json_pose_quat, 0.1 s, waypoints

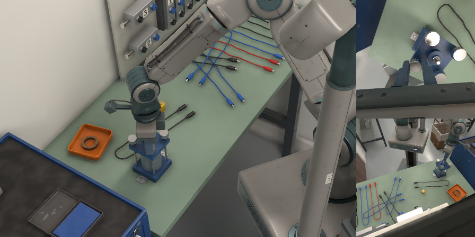R 299 413 148, 0 1 -100, 94 -35 0, 23. Base. Camera -678 629 1336, 65 -20 -74, -34 -94 -5
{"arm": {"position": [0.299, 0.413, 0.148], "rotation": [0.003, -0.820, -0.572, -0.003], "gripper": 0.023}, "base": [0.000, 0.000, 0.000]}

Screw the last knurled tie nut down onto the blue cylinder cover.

{"arm": {"position": [0.298, 0.411, 0.146], "rotation": [0.000, -0.976, -0.218, 0.002], "gripper": 0.000}}
